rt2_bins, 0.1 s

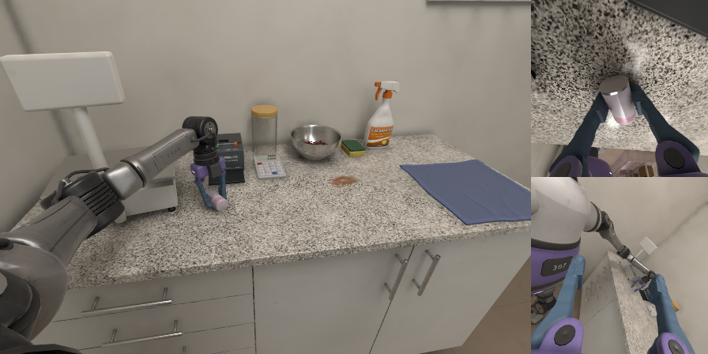R 367 -120 370, -43 90 -7, 81 42 41, 100. L 532 540 21, -3 -15 -99, 98 -22 1, 31. Camera 113 53 486, 69 50 -53, 59 -81 0

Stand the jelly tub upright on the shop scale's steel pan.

0 128 128 128 128 128 128 0 128 129 135 132 131 128 181
